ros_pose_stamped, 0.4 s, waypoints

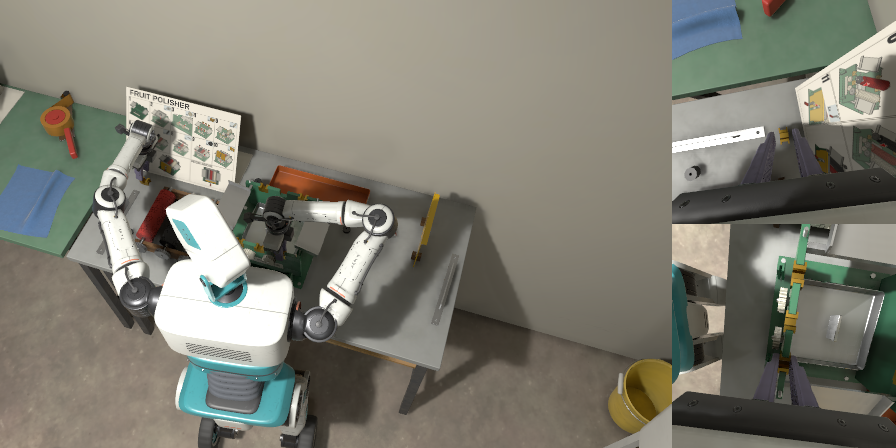R 346 -66 123, 1 0 -100, 99 -15 1, 18. L 618 488 63, 5 25 -97, 98 -19 0, 31. Base. Camera -559 -346 1832, 52 6 -85, 15 -99 2
right_pose: {position: {x: 0.3460, y: -0.0660, z: 0.1227}, orientation: {x: 0.757, y: 0.653, z: 0.001, w: 0.003}}
right_gripper: {position: 0.0184}
left_pose: {position: {x: 0.6181, y: 0.4884, z: 0.0629}, orientation: {x: -0.765, y: -0.630, z: -0.100, w: 0.084}}
left_gripper: {position: 0.0315}
base: {forward: 0.0000, left: 0.0000, turn_left: 0.000}

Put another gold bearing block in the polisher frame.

right_pose: {position: {x: 0.3460, y: -0.0660, z: 0.1227}, orientation: {x: 0.759, y: 0.651, z: -0.002, w: 0.000}}
right_gripper: {position: 0.0314}
left_pose: {position: {x: 0.6183, y: 0.4885, z: 0.0632}, orientation: {x: -0.765, y: -0.630, z: -0.100, w: 0.084}}
base: {forward: -0.0001, left: 0.0000, turn_left: 0.000}
